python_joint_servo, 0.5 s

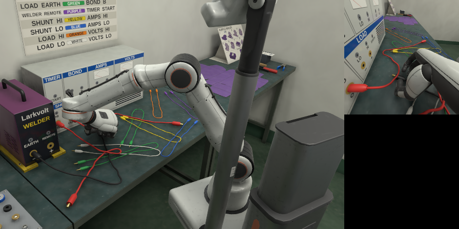R joints -52 30 92 -72 92 137, 571 340 21, 47 5 -88, 10 -100 -1, 17, tips 24 40 155, 24 93 156, 9 61 106, -14 57 94, -30 56 84. Torso joints 370. Base. Camera -485 591 717, 75 -44 -49, -47 -88 8
arm.servo_j([-0.906, 0.523, 1.606, -1.259, 1.598, 2.398])
arm.gripper.move(0.017)
arm.move_thumb(0.024, 0.040, 0.155)
arm.move_index(0.024, 0.093, 0.156)
arm.move_middle(0.009, 0.061, 0.106)
arm.move_ring(-0.014, 0.057, 0.094)
arm.move_little(-0.030, 0.056, 0.084)
torso.move(0.370)
base.move(0.000, 0.000, 0.000)

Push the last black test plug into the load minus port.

arm.servo_j([-0.903, 0.560, 1.610, -1.252, 1.560, 2.444])
arm.gripper.move(0.016)
arm.move_middle(0.009, 0.062, 0.106)
arm.move_little(-0.030, 0.055, 0.084)
